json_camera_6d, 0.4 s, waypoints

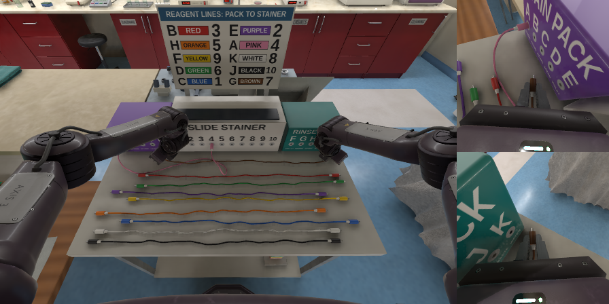R 442 14 826, 52 20 83, 58 63 -52, 12. L -290 15 798, -58 26 77, 45 -69 57, 13. Base. Head 0 50. Camera 662, 0 -64 -77
{"right": {"position": [0.442, 0.014, 0.826], "rotation": [0.626, -0.750, -0.213, 0.577, 0.629, -0.521], "gripper": 0.012}, "left": {"position": [-0.290, 0.015, 0.798], "rotation": [-0.684, -0.675, -0.278, 0.448, -0.689, 0.570], "gripper": 0.013}, "base": [0.000, 0.000, 0.000], "head": [-0.001, 0.874]}

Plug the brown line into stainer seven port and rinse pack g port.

{"right": {"position": [0.438, 0.012, 0.803], "rotation": [0.603, -0.775, -0.190, 0.617, 0.604, -0.504], "gripper": 0.000}, "left": {"position": [-0.264, 0.010, 0.778], "rotation": [-0.671, -0.696, -0.256, 0.493, -0.677, 0.547], "gripper": 0.000}, "base": [0.000, 0.000, 0.000], "head": [0.001, 0.873]}
